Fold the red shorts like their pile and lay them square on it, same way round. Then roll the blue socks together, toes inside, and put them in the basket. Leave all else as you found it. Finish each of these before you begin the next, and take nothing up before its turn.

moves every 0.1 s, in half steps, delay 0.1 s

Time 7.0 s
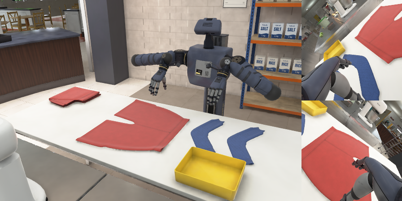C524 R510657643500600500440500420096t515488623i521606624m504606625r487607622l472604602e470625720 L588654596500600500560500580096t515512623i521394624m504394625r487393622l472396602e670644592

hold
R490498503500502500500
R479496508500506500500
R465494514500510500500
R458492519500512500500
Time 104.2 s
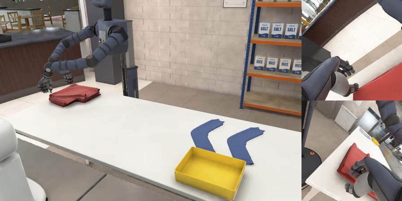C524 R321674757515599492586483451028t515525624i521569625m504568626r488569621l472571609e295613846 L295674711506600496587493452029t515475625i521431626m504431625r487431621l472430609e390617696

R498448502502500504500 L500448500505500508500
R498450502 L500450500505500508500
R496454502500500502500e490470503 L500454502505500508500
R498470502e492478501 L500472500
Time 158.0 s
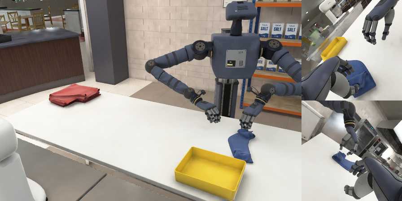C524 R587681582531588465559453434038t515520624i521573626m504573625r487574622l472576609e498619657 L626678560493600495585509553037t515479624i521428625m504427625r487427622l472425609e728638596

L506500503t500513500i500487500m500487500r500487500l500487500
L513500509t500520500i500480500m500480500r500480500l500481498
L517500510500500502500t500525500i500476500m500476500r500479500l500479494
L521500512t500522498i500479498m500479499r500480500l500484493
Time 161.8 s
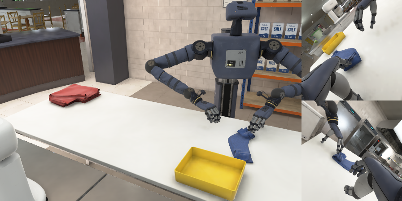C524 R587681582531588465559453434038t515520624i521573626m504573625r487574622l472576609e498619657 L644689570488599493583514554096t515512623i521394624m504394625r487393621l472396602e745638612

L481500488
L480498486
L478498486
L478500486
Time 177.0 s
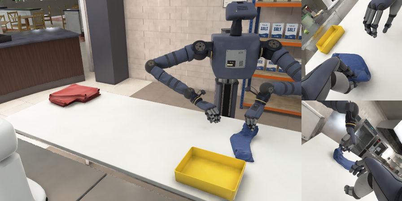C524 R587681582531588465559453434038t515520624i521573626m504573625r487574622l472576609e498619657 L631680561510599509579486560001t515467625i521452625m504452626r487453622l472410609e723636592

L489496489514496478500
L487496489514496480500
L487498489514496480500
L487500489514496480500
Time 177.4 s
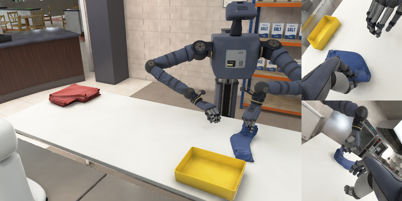C524 R587681582531588465559453434038t515520624i521573626m504573625r487574622l472576609e498619657 L629679559525595521573468560000t515467625i521452625m504452626r487453622l472410609e712632585

L489502489516494482500
L489504487516494482500
L487508487516494482500
L487510487516494482500
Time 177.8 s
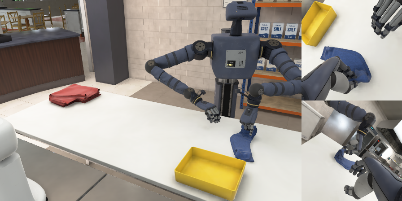C524 R587681582531588465559453434038t515520624i521573626m504573625r487574622l472576609e498619657 L627680557536587533565451558000t515467625i521452625m504452626r487453622l472410609e700630582

L487512487516494482500
L484512486514494482500
L484514486514494482500
L484516486516492482500
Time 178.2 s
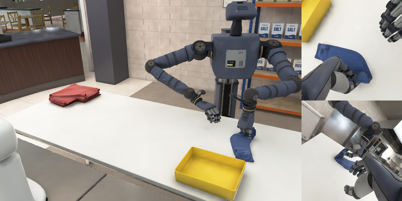C524 R587681582531588465559453434038t515520624i521573626m504573625r487574622l472576609e498619657 L624683554546577545555436554000t515467625i521452625m504452626r487453622l472410609e687628580

L482516484516492484500
L478518480514494484500e418476503
L478520480513494487500e412470506
L477518478513494489500
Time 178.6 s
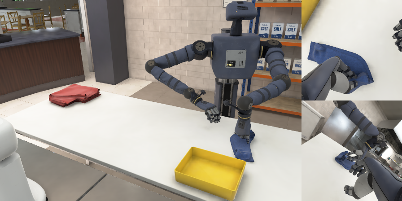C524 R587681582531588465559453434038t515520624i521573626m504573625r487574622l472576609e498619657 L619686551551565556544424548000t515467625i521452625m504452626r487453622l472410609e669624581

L484514484509496491500
Ll500498499
hold
Ll501496499
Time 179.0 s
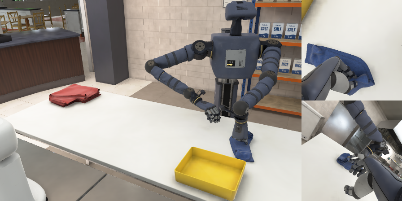C524 R587681582531588465559453434038t515520624i521573626m504573625r487574622l472576609e498619657 L617687549553560560539420546000t515467625i521452625m504452626r487453622l472415610e657622584

Ll501497499
hold
Ll500496499
L502498498500498502500t502485495i499505498m500502498r500497500l500497499
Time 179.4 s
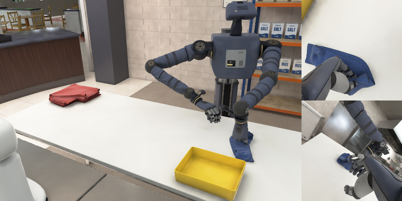C524 R587681582531588465559453434038t515520624i521573626m504573625r487574622l472576609e498619657 L617687549553560559540420546000t515467625i521452625m504452626r487453622l472416610e658622584

L502488498498498504500t501498498i500492501m500489500r499486502l500500499
L499480494495500507500t500512499i500479502m500474502r499476501l500503499
L495478491491500509500t500518500i500473500m500472501r500475500l500505500
L493482491487500511500t500517500i500478499m500482499r500486499e536492482
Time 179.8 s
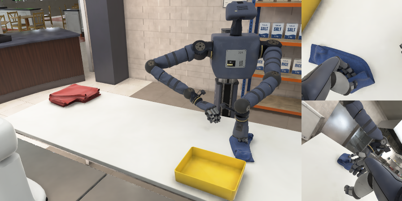C524 R587681582531588465559453434038t515520624i521573626m504573625r487574622l472576609e498619657 L616683547549566556544425550036t515479624i521429626m504426627r487428623l472418609e663621582

L493484493487500511500t500509500m500492498r501491499e541490485
L495486494487500511500t500503500m500498499
L498486496485500512500i500499500
L502486500485500514500
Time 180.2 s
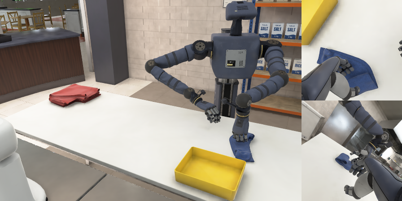C524 R587681582531588465559453434038t515520624i521573626m504573625r487574622l472576609e498619657 L615681546544575549549434557047t515484624i521422625m504422625r488422622l472419610e672620579

L502484502487502513500
L504486504487502511500
L502486504487502511500
L505486506487502513500
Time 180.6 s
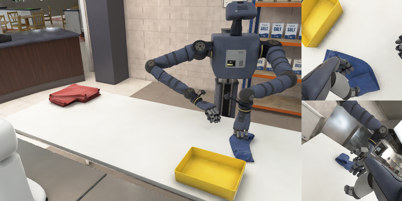C524 R587681582531588465559453434038t515520624i521573626m504573625r487574622l472576609e498619657 L615678546537583541556445562047t515484624i521422625m504422625r488422622l472419610e682620577

L505486506487502513500
L505488506487502511500
L505490506487500511500
L505492506487502513500
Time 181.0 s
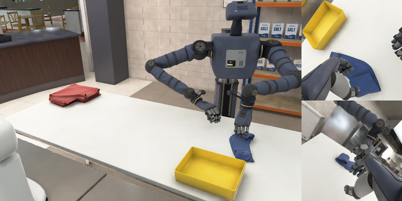C524 R587681582531588465559453434038t515520624i521573626m504573625r487574622l472576609e498619657 L616676547528591530562459567047t515484624i521422625m504422625r488422622l472419610e691621577

L505492506487502513500
L507494505487502511500
L507494507487502511500
L507494509487502513500
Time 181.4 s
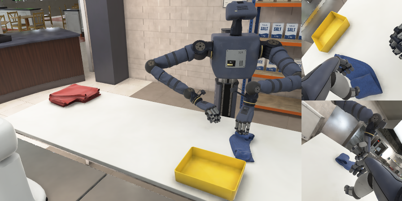C524 R587681582531588465559453434038t515520624i521573626m504573625r487574622l472576609e498619657 L617675548521595522566470569047t515484624i521422625m504422625r488422622l472419610e699623579

L509496509487502513500
L509498509487502513500e541504509
L509496511487502513500
L511496513487502513500
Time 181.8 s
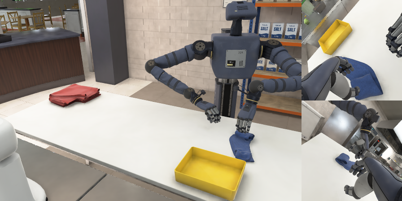C524 R587681582531588465559453434038t515520624i521573626m504573625r487574622l472576609e498619657 L618674549511599512569484570047t515484624i521422625m504422625r488422622l472419610e708624581

L511498513487502511500
L511498513487502511500
L512498515487502513500
L514498515487502513500
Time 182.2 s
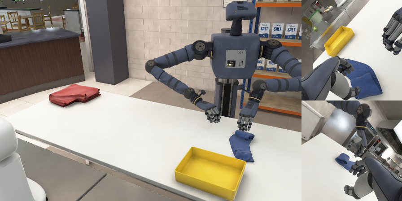C524 R587681582531588465559453434038t515520624i521573626m504573625r487574622l472576609e498619657 L620673552502600502571497570047t515484624i521422625m504422625r488422622l472419610e716627584

L514500515487502513500
L510500513491502509500
L505500508496502504500
hold
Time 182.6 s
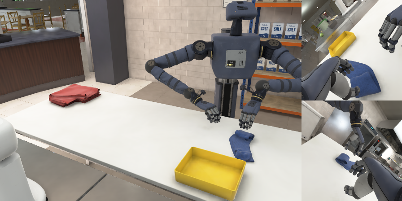C524 R587681582531588465559453434038t515520624i521573626m504573625r487574622l472576609e498619657 L622673554495600495572507569047t515484624i521422625m504422625r488422622l472419610e722629588

hold
L505504506498502502500
L509506511496504504500
L514512515495506507500
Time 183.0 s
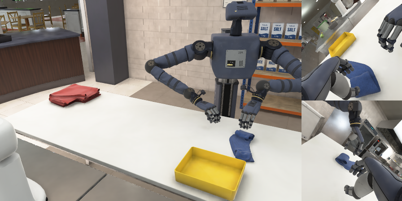C524 R587681582531588465559453434038t515520624i521573626m504573625r487574622l472576609e498619657 L623674555493600494573509568047t515484624i521422625m504422625r488422622l472419610e724630589

L514514515493506509500
L514518517493508509500
L514518517493510509500
L513522513491510511500
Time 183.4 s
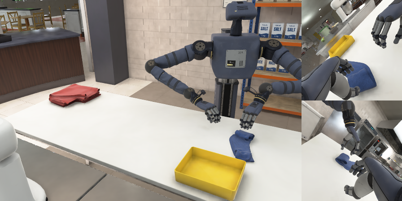C524 R587681582531588465559453434038t515520624i521573626m504573625r487574622l472576609e498619657 L626678559485598488577519562047t515484624i521422625m504422625r488422622l472419610e730632594

L511522511491510511500
L507524507493508509500
L502526504495506507500
L500526502496502504500
